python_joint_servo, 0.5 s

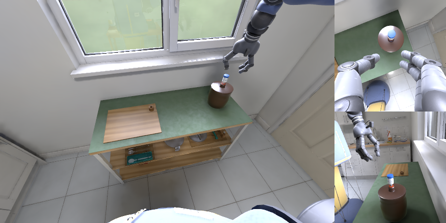R joints 134 53 -126 108 -74 6 -115, 798 -428 369, 33 -9 -94, -26 -97 0, 55, tips 0 -39 176, 15 38 178, -15 38 178. Torso joints 635. Camera 135 -11 712, 69 -3 -72, -4 -100 0
arm.servo_j([2.341, 0.919, -2.207, 1.881, -1.296, 0.104, -2.000])
arm.gripper.move(0.055)
arm.move_thumb(0.000, -0.039, 0.176)
arm.move_index(0.015, 0.038, 0.178)
arm.move_middle(-0.015, 0.038, 0.178)
torso.move(0.635)

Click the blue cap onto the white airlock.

arm.servo_j([2.340, 0.919, -2.206, 1.878, -1.299, 0.112, -2.002])
arm.move_thumb(0.000, -0.039, 0.177)
